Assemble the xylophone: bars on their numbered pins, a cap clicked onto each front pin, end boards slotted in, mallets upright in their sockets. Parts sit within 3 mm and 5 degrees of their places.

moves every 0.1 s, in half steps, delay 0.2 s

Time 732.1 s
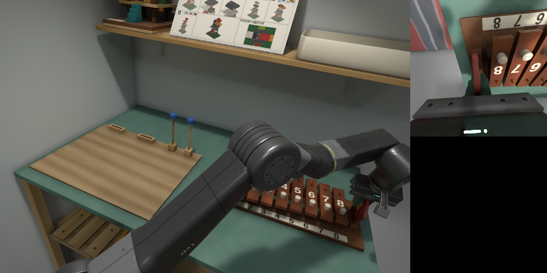C532 R629638382515592537407500538007e532569340

R501512497
R501512497
R504512498
R502512499
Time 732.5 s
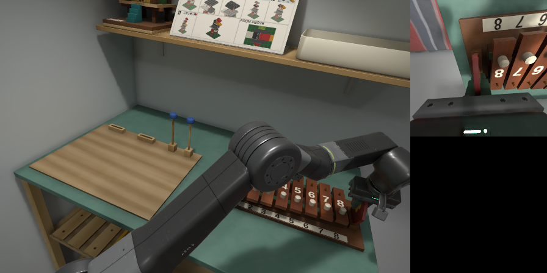C532 R629641382515592537407500538007e532569340

R501510497
R501508497
hold
hold
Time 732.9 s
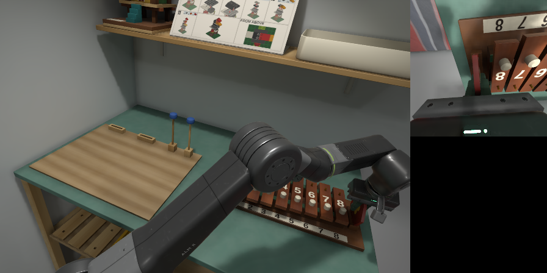C532 R629643382515592537407500538007e533570341

hold
R502502499500500500513
hold
hold
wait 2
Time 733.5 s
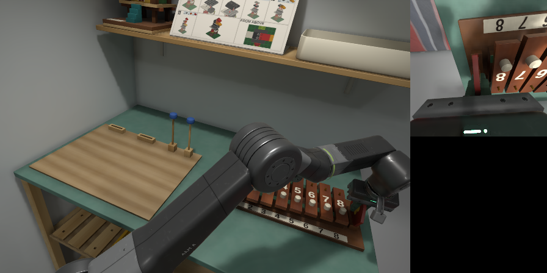C532 R629643383515592536407500538008e533570341

hold
hold
R501502497
hold
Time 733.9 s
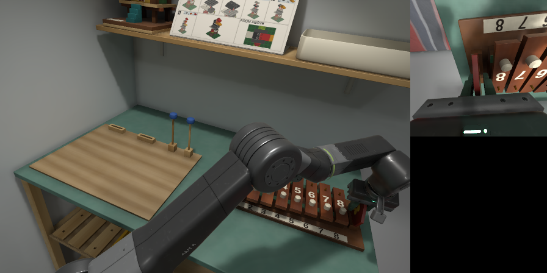C532 R629643383515592537407500538020e533570341

hold
hold
hold
hold
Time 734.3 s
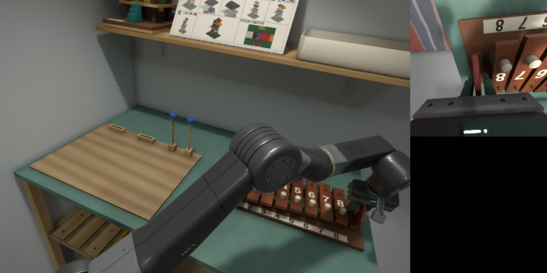C532 R629643382515592537407500538020e533570341

R502504499
hold
hold
hold
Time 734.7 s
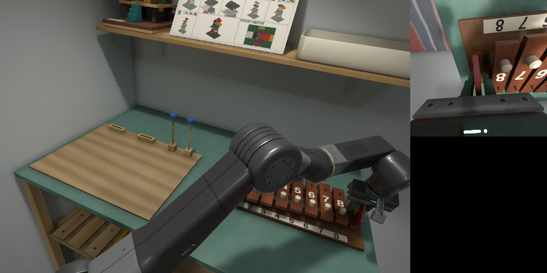C532 R629643383515592536407500538020e533570341

R501486497500500500504
R501470497
R501448497
R502432499
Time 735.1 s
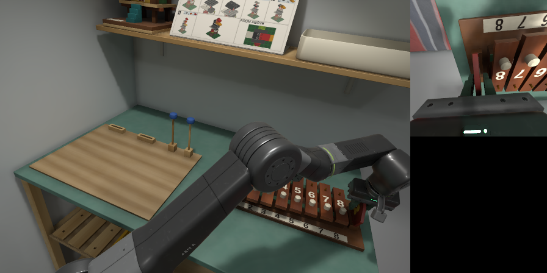C532 R629640382515592536407500538020e532569340

R499428498
R494434501500498500500
R472448506500492496500
R447464514499484489500
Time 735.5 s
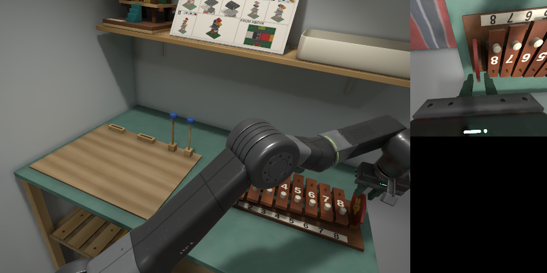C532 R628624383515592536407500537024e530567340

R423478520499474483500
R408490525496466478500
R403498528496462473500
R403500528496458473500
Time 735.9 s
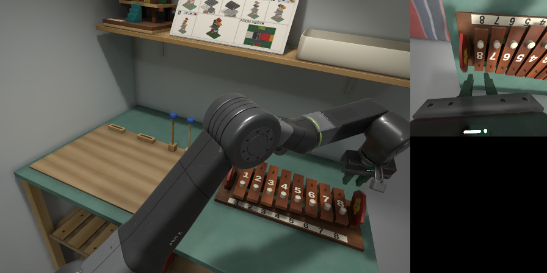C532 R612619387519590538403513519024e514552338

R404502525494458472500
R403502528492458473500
R403502528491460471500
R404502527491460471500
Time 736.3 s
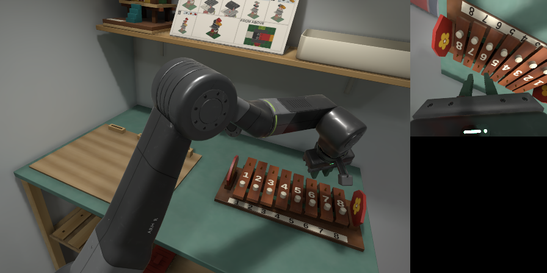C532 R590618394526587542407534487024e495540335

R402500526491460471500
R403500528490460469500
R404502527488460470500
R404502527488462470500
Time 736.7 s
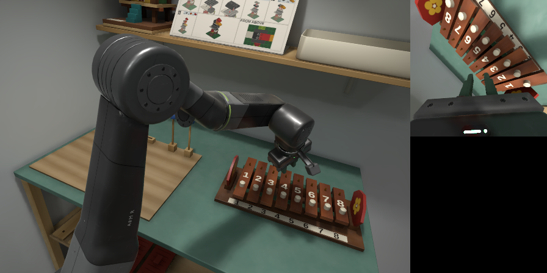C532 R568618400534583544426553458024e477533330

R404500527487462468500
R403500528486462469500
R404502527486464469500
R404502527486464469500
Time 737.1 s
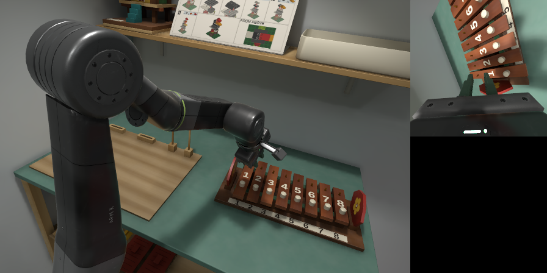C532 R546618407540579547457561434024e464530323

R404502527485464467500
R404500527485464467500
R403500528483464468500
R405500529482466466500
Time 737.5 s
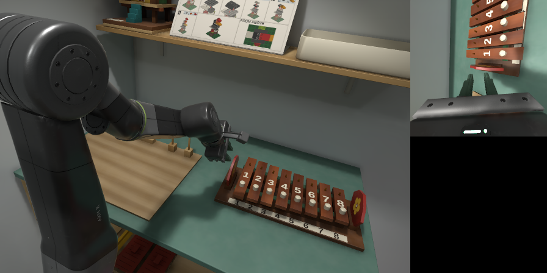C532 R524618413546574549492559420024e457528317

R406500531482468466500
R407500532480468467500
R411500541479468465500
R420500551479468465500
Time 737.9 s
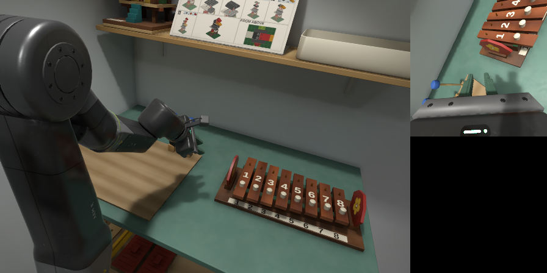C532 R502618420552568552528544414024e455528315

R437498564480470467500
R459500577481474469500
R487502586482476471500
R510504588484478474500
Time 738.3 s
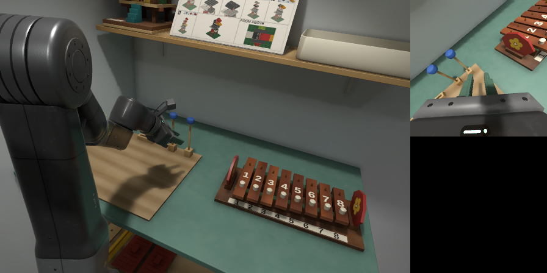C532 R487617434557562554555520419024e453530327

R520510577486484480500
R523514560491490485500
R523514540496494491500
R517512523
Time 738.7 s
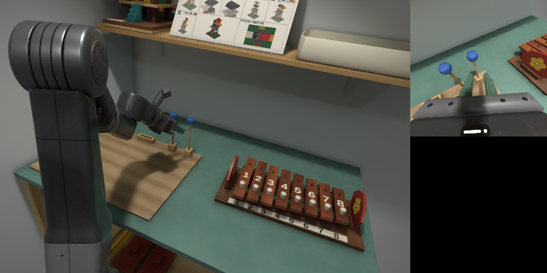C532 R490619451560558554566501425024e453534343

R509508509
hold
hold
hold
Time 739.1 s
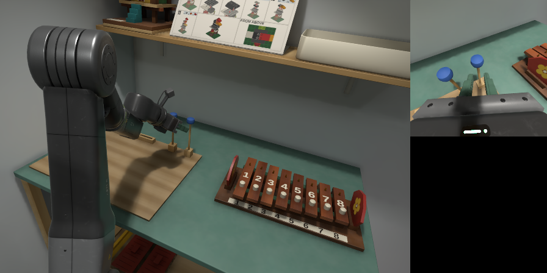C532 R492621454560558555567500426024e454535347

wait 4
R510506507
R520512515
R529522524
R531526530
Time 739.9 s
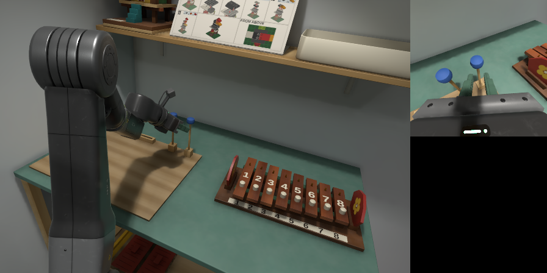C532 R494622456560558555567500426024e455536349

R528524522
R519516513
R510508507
hold
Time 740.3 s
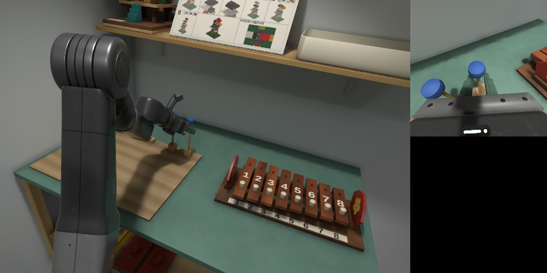C532 R500627461560558555567500426024e458539356

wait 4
R501500497
hold
hold
hold
R501500497500500500476
hold
hold
hold
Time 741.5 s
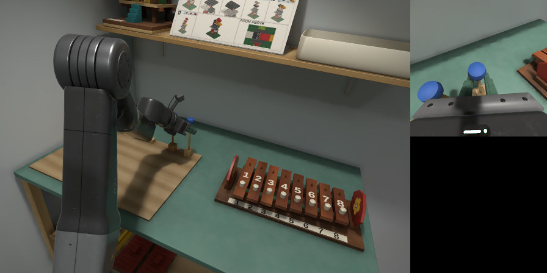C532 R500627462560558555567500426024e458539356

hold
hold
hold
hold
R502488499
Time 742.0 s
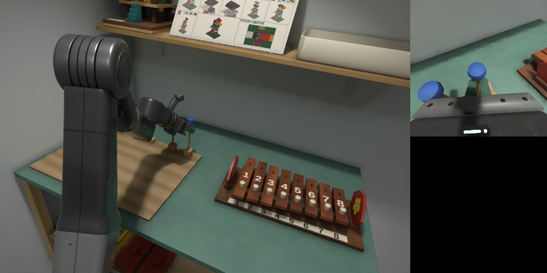C532 R500627462560558555567500426007e458539356

R502474499
R501462497
R503456496
R511452495
R522446490
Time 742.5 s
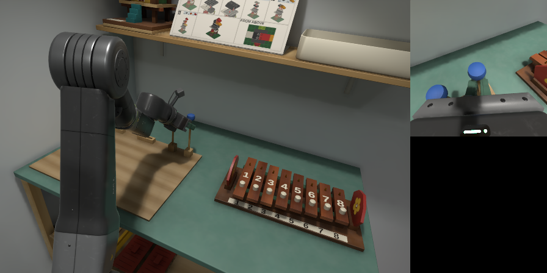C532 R500620462560558555567500426007e457537352

R548448480
R573456468
R591470462
R596482460
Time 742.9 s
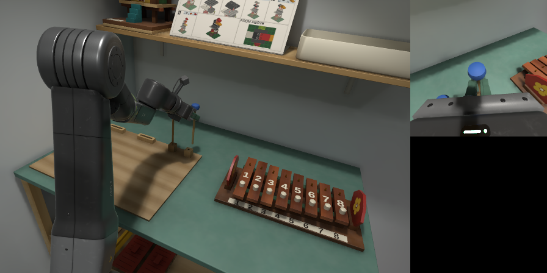C532 R507609459560558555567500426007e459534345

R600494458499504503500
R601498455498510505500
R601502455497520508500
R602504453495528509500
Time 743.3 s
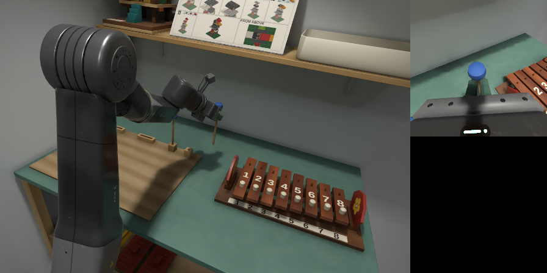C532 R529605450560559553566501425007e464534341

R601504451493532510500
R601506451493534510500
R601504451495536509500
R602504453496536506500
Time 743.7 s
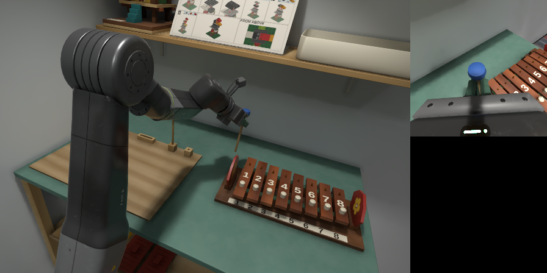C532 R551606440565565538549502413007e471536345

R601502451495536503500
R602502450496536502500
R602502450497536499500
R601502451496536497500
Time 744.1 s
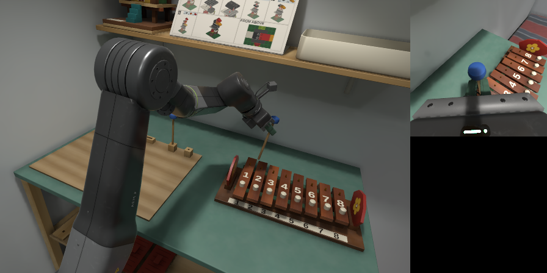C532 R573606429570569517524500403007e481541351

R599500452497536495500
R601500451498534492500
R601500451498534490500
R601500451499534489500
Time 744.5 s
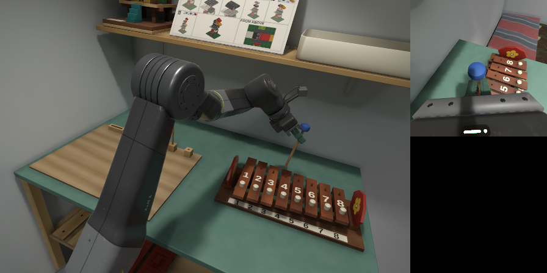C532 R596606419573568496496499400007e493549358

R597500453499532487500
R592500455499528487500
R578502464499522489500
R562506471498514492500
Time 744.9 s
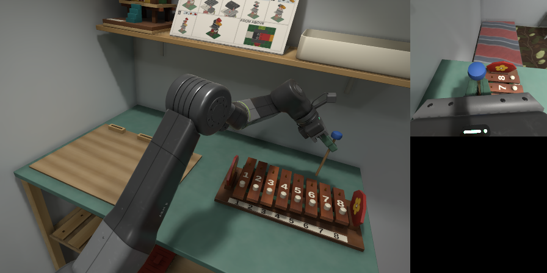C532 R618606409575562477472499404007e508561364

R538514482500506496500
R519520489501502497500
R506514495
hold
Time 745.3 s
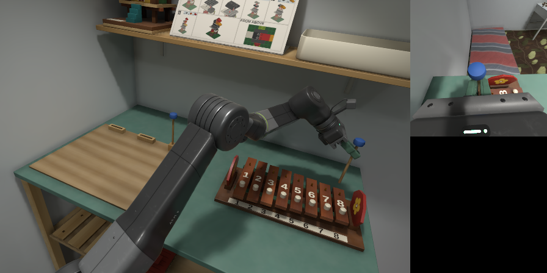C532 R629608403575558470463500407007e514567366

hold
hold
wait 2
R501504497
R501506497
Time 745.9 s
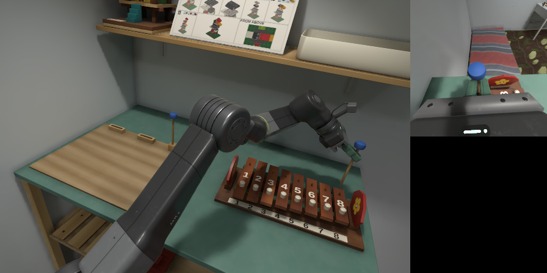C532 R629609403576558470463500407007e514567366

R501508497
R501510497
R501510497
R501508497
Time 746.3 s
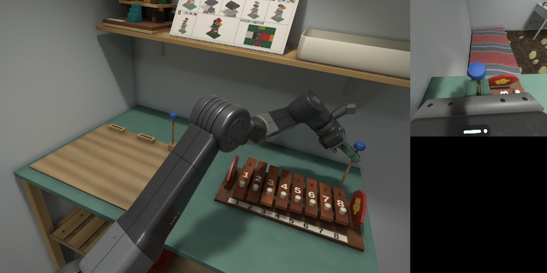C532 R629611403576558470463500407007e514567366

R502510499
R502512499
R501512497
R501512497
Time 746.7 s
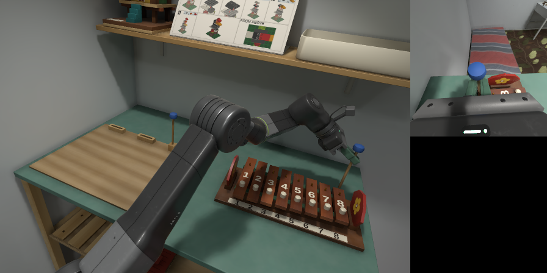C532 R629613403576558470463500407007e515568366

R501512497
R501514497
R501512497
R503512496
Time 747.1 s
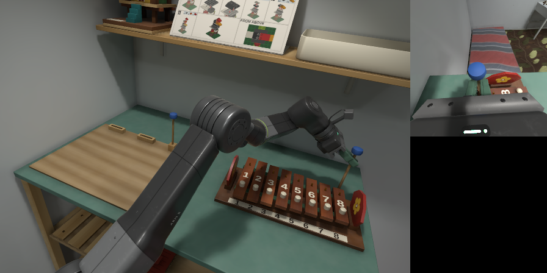C532 R629615403576558470463500407007e515568366

R504510498
R502510499
R499510498
R501512497
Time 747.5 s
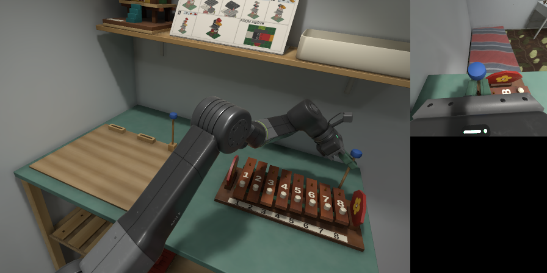C532 R629617403576558470463500407007e515568366

R501512497
R501512497
R501510497
R502512499
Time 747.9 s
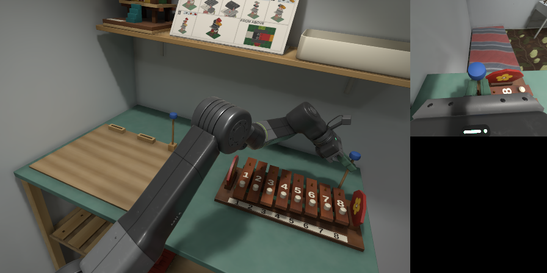C532 R629619403576558470463500407007e515569366

R502512499
R501512497
R501512497
R501512497
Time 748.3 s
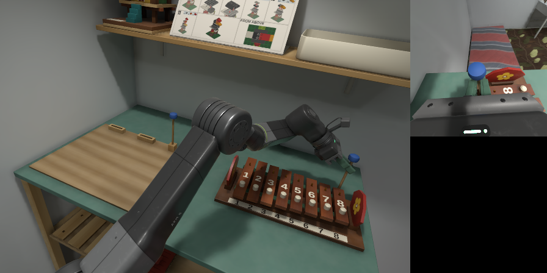C532 R629622403576558470463500407007e516569366

R501512497
R501510497
R502508499
R502506499
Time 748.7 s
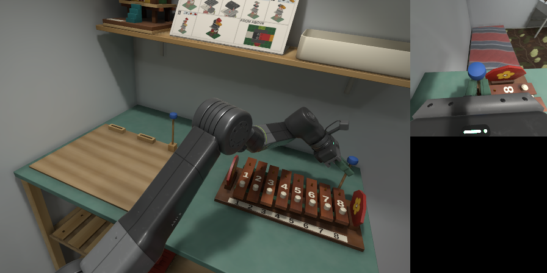C532 R629624403576558470463500407007e516570367

hold
R501502497
hold
R501502497500500500516
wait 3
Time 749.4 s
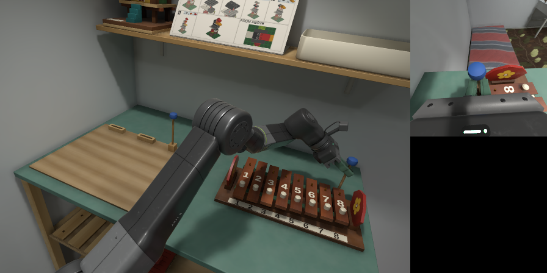C532 R629624403576558470463500407007e516570367

hold
hold
hold
hold
